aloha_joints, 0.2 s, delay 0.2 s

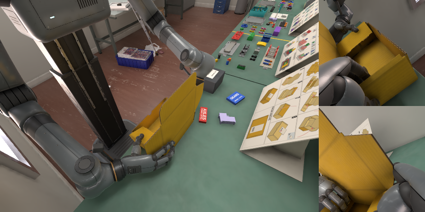R joints -2 13 -3 86 92 -64 -13, 472 -83 882, -24 92 -30, 96 26 4, 96, tips 18 -9 122, 29 106 123, 6 106 125, -18 107 121. L joints 11 31 -30 97 65 -71 -63, 458 123 835, 0 0 -100, 0 100 0, 13, tips 16 -38 122, 25 -67 124, 6 -68 123, -14 -67 119. Torso joints 787. Base. Camera 664 -266 1347, -45 51 -73, 80 60 -6
[0.188, 0.542, -0.529, 1.701, 1.127, -1.239, -1.092, 0.13, 0.016, -0.038, 0.122, 0.025, -0.067, 0.124, 0.006, -0.068, 0.123, -0.014, -0.067, 0.119, -0.029, 0.219, -0.053, 1.498, 1.598, -1.118, -0.236, 1.00, 0.018, -0.009, 0.122, 0.029, 0.106, 0.123, 0.006, 0.106, 0.125, -0.018, 0.107, 0.121, 0.787, 0.000, 0.000, 0.000]

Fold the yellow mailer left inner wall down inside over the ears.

[0.190, 0.537, -0.533, 1.696, 1.127, -1.237, -1.091, 0.00, 0.020, -0.055, 0.115, 0.025, -0.056, 0.121, 0.006, -0.065, 0.122, -0.015, -0.065, 0.118, -0.024, 0.249, -0.066, 1.521, 1.566, -1.125, -0.144, 0.99, 0.003, -0.006, 0.120, 0.029, 0.106, 0.124, 0.006, 0.107, 0.125, -0.018, 0.107, 0.121, 0.787, 0.000, 0.000, 0.000]
